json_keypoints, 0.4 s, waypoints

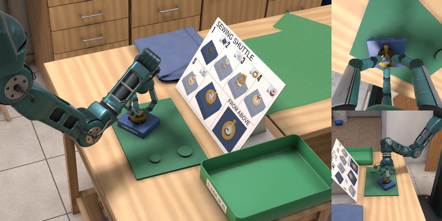R 527 158 81, 0 0 -100, -16 -99 0, 27, tips 0 -22 152, 19 11 152, -19 11 152. Camera -173 -1049 1220, 43 64 -63, 85 -53 3
{"arm": {"points": [526.7, 157.8, 201.1, 530.5, 181.2, 81.1, 523.1, 134.3, 81.1], "thumb": [0.0, -21.6, 152.0], "index": [19.2, 11.1, 152.1], "middle": [-19.3, 11.2, 152.1]}}

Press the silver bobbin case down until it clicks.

{"arm": {"points": [527.0, 157.6, 203.1, 529.8, 174.5, 83.1, 524.4, 140.5, 83.1], "thumb": [0.0, -14.4, 152.1], "index": [12.7, 7.6, 152.2], "middle": [-12.8, 7.7, 152.2]}}
